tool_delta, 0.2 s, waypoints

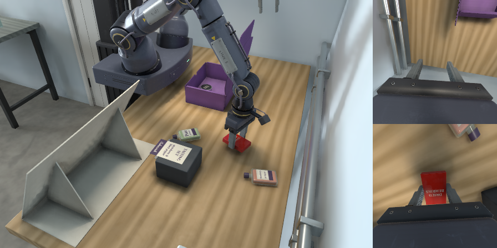R 180 650 723, 0 100 0, -70 0 -72, 53. L 376 372 1306, 17 98 -8, -90 19 39, 60. Base. Camera 1459, 0 62 78, 100 0 0

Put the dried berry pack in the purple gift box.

R493502443500500500494 L500500500 B500500500
